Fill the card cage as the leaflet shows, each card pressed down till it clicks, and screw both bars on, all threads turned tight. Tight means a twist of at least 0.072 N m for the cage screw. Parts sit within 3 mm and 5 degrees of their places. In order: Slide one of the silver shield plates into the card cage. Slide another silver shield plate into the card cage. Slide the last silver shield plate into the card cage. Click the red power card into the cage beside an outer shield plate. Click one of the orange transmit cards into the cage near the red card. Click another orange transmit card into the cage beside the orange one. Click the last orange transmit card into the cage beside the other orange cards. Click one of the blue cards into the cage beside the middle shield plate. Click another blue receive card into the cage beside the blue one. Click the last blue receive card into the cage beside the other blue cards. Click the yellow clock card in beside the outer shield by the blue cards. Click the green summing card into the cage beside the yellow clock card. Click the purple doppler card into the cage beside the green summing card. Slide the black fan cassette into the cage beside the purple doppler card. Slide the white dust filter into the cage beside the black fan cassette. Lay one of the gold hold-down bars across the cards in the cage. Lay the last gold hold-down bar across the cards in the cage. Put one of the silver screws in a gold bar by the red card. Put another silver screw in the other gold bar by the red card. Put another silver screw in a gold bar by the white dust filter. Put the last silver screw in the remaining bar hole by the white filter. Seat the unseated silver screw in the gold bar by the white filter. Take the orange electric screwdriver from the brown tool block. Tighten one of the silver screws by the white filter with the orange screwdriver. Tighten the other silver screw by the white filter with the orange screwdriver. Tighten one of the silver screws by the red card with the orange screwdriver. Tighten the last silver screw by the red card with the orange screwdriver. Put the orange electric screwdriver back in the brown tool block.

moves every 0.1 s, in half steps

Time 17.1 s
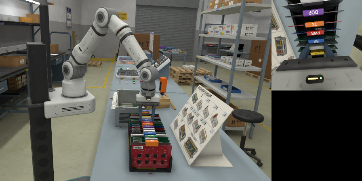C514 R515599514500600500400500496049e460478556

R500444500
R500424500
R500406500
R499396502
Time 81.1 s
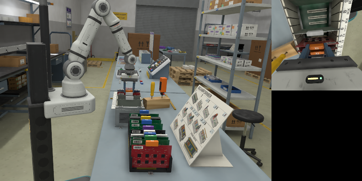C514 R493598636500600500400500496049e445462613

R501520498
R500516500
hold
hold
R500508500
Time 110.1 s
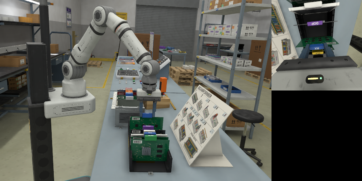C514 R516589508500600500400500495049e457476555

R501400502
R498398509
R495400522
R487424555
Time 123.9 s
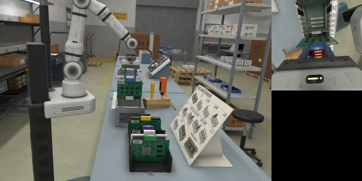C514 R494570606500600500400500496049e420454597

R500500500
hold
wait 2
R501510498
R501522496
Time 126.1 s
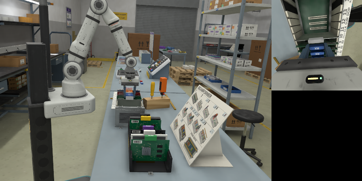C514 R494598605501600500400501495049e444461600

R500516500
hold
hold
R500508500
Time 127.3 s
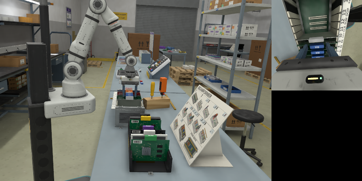C514 R494595605501600500400501495064e441459599

R507432465
R514442436
R522466412
R528488400
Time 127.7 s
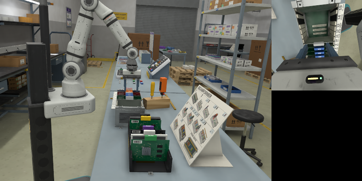C514 R497583592501600501400501495064e433457594

R529498395
R526500394
R526500394498500501500
R528502394
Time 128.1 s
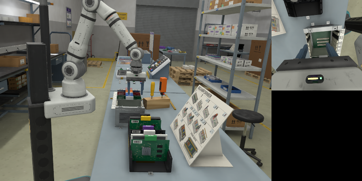C514 R503583569500600501400500496064e438459587

R528502394
R528502394
R526504394
R526510394
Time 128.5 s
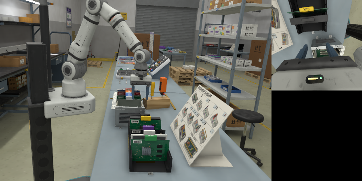C514 R508583549500600501400500495064e445463577

R527518396
R526526402
R523530413
R515526440
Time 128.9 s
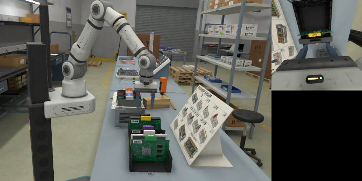C514 R514588525500600501400500496064e453470565

R510520466
R504510484
R502504493
R501502498
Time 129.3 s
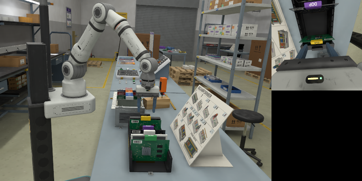C514 R515591520500600500400500495064e456473561

hold
hold
hold
R500508500
R500520500
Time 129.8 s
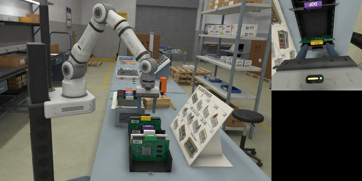C514 R515591520500600500400500495064e456473561

R500532500
R500538500
R500534500
R500524500
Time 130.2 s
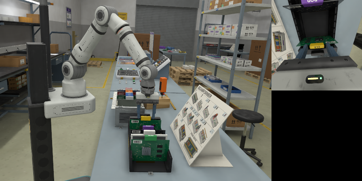C514 R515600520500600500400500495064e459476559

R500512500
hold
hold
R500500500498500501460
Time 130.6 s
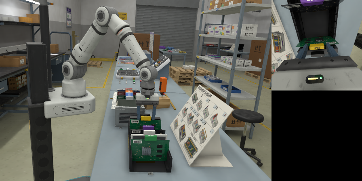C514 R515600520500600500400500495064e460477558

R500500500498500501460
R500498500500500500460
R500498500500500500460
R500500500500500500490
R500500500500500500490
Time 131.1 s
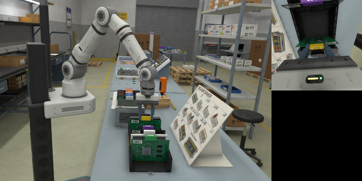C514 R515600520500600499400500495049e460477559

R500496500500500500490
R500486500
R500470500
R500448500
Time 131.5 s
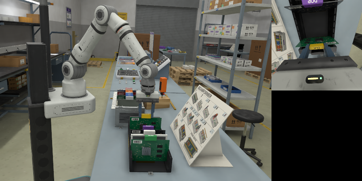C514 R515596520500600499400500495049e459476560

R500430500
R500414500
R500406500
R499400504
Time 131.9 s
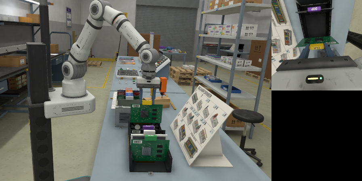C514 R515577520500600499400500495049e451469565

R495402514
R488418542
R480442573
R472468592
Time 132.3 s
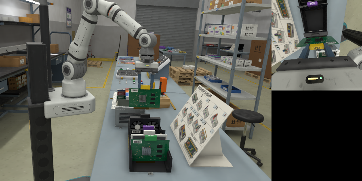C514 R513562529500600499400500496049e442462574

R470486599
R470498601
R470500601
R470500601
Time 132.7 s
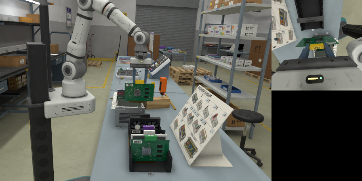C514 R506560554500600499400500495049e431457585

R470500601
R470500601
R471500603
R471500603
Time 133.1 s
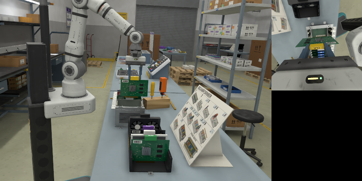C514 R499560576500600499400500495049e421454592

R472506598
R475524585
R481542569
R490542540
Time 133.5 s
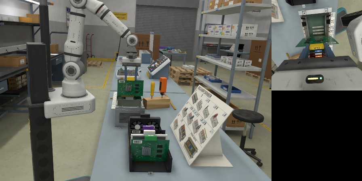C514 R494566593500600499400500495049e417454595

R496532516
R499518502
hold
hold
R500500500
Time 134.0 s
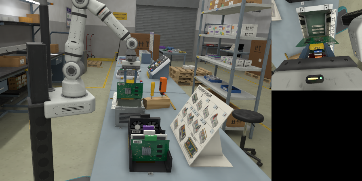C514 R494570594500600499400500495049e420454595

hold
hold
R500510500
R499522498
R501526498498500501500
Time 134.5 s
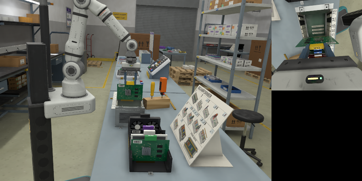C514 R494573594500600499400500495049e422454595

R502522499
R500520500
R498522501
R500528500
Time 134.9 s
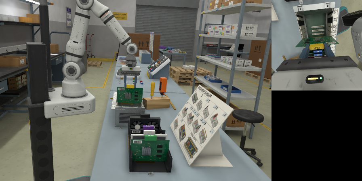C514 R494578594500600499400500495049e426455595

R500538500
R500550500
R499558498
R499558498
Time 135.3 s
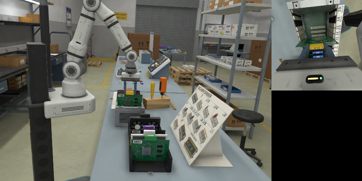C514 R494590594500600499400500495049e435457595

R500550500
R500536500
R500526500
R500520500
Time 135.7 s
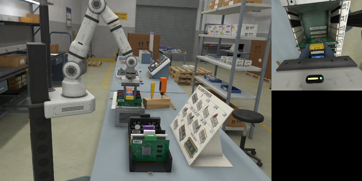C514 R494597594500600499400500495049e443460595

R500520500
R500520500
R500520500
hold
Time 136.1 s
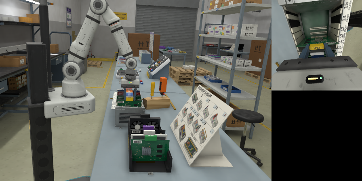C514 R494599594500600499400500495049e445461595

hold
R500506500
R500502500500500500515
R500500500
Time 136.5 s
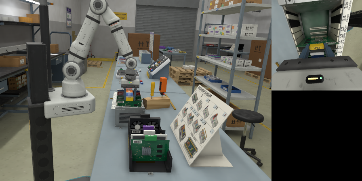C514 R494599594500600499400500495051e445461595

hold
hold
R500496500
R500484500
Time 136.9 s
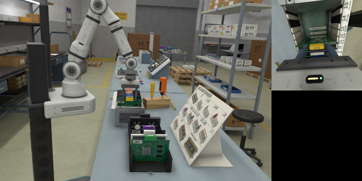C514 R494598594500600499400500495064e445461595

R501468498
R504442483
R506428461
R512442429
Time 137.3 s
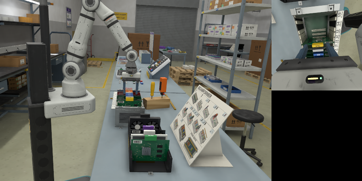C514 R495586588500600499400500495064e435457594

R517468405
R521490391
R521498389
R521500389500500500500
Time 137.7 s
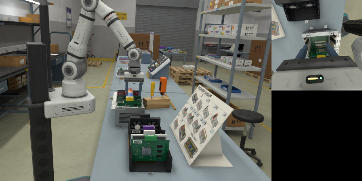C514 R499583564500600499400500495064e436458587

R520502387
R520502387
R521502389
R521502389
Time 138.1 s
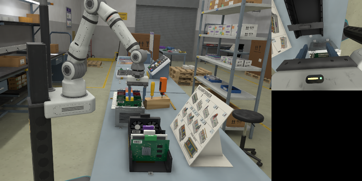C514 R503583543500600500400500495064e442462576

R520502387
R520502387
R521502389
R521502389
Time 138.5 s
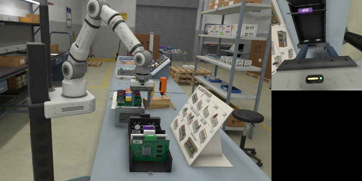C514 R508583516500600500400500495064e448468564

R521500389500500500500
R521500389
R521504389
R521508389
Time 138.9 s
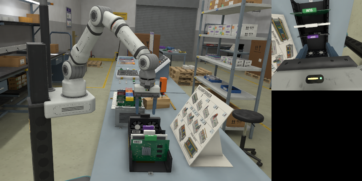C514 R512583494500600500400500495064e454478550

R519514392
R518524396
R517530407
R512528435
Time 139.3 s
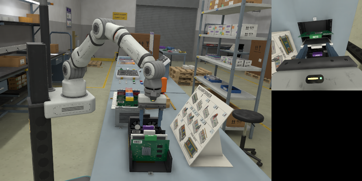C514 R516589470499600500400499495064e459492536

R507520463
R504510484
R502504493
hold
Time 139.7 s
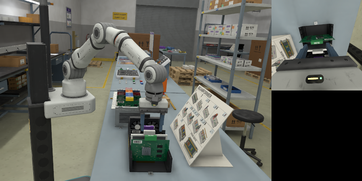C514 R517591466500600500400500495064e461497532

hold
hold
R500508500
R499520498
R501532498
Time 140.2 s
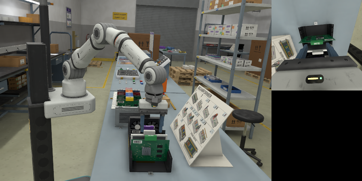C514 R517593466500600500400500495064e461498532

R501538498
R499534498
R499524498
R500512500
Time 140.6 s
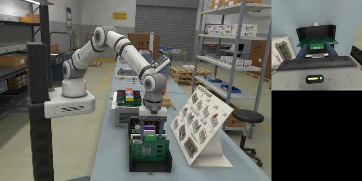C514 R517600465500600500400500495064e462501530

hold
hold
R500500500500500500460
R500500500500500500460
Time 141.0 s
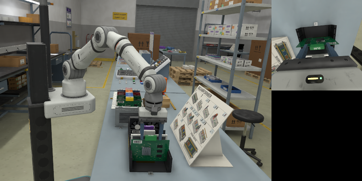C514 R517600466500600500400500495064e463502530

R500500500500500500460
R500500500500500500460
R500500500500500500490
R500500500500500500490
R500498500500500500490
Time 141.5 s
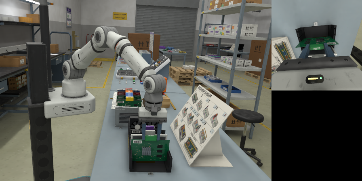C514 R517600466500600500400500495049e462502530

R500486500
R500468500
R501446502
R500430500
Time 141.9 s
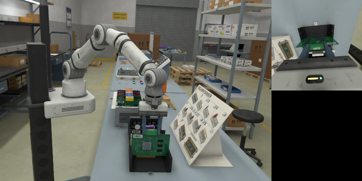C514 R517592466499600500400499495049e461499531

R502414499
R501404502
R499398504
R498400515
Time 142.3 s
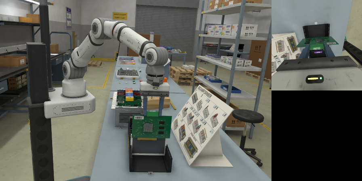C514 R517571466500600500400500496049e458492535

R491418546
R485442576
R481468596
R481488602
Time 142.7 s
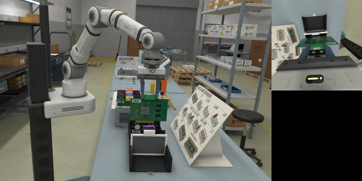C514 R514560483500600499400500496049e452479547

R482496604
R480498604
R478498605
R480498604
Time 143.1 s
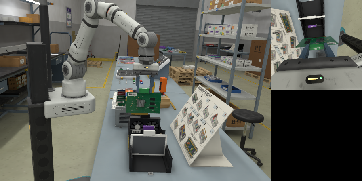C514 R510560503500600499400500495049e445467562

R482500604
R480500604
R480498604
R480498604
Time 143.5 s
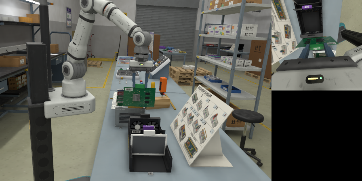C514 R505560529500600499400500495049e437460575

R480498604
R481498602
R481498602
R480500604
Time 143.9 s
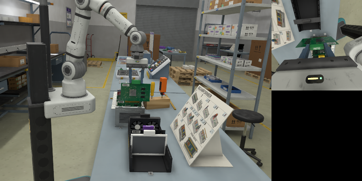C514 R501560552500600499400500495049e428456585

R480500604
R482498604
R482500604
R481504602
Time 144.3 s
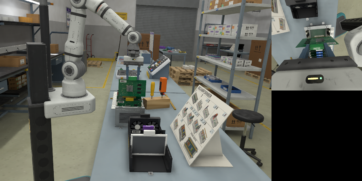C514 R496561575500600499400500495049e419454592

R484522589
R487540569
R494542541
R500532515
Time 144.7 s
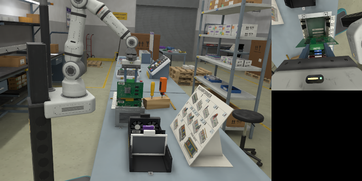C514 R494568588500600499400500495049e419454594

R501518502
hold
hold
hold
R501510498
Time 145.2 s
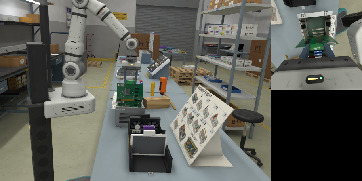C514 R494570588500600500400500495049e421454594

R501522496
R501526496
R499522498
R500520500
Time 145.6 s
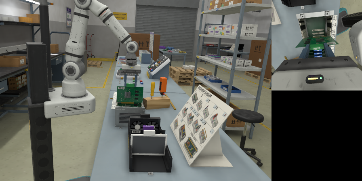C514 R494575587500600500400500495049e424455594

R500522500
R500528500
R500540500
R500552500
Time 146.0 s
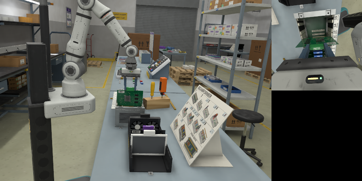C514 R494582587500600500400500495049e430456593

R500558500
R500556500
R500550500
R500536500
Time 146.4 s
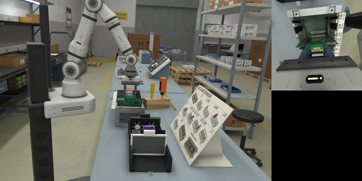C514 R494594587500600500400500495049e440459592

R500526500
R500520500
R500520500
R500520500
